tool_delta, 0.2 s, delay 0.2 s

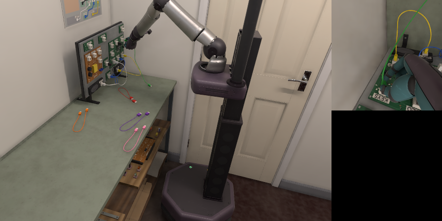R -239 531 1745, -58 3 81, 9 100 3, 1, tips 13 36 124, 16 58 126, 7 45 62, -10 43 55, -22 42 51. Base. Camera 1667, 4 53 85, 100 -7 0

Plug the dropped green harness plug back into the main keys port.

R494500505499500498499t502513495i502486495m500500501r500500501l500500500 B500500500
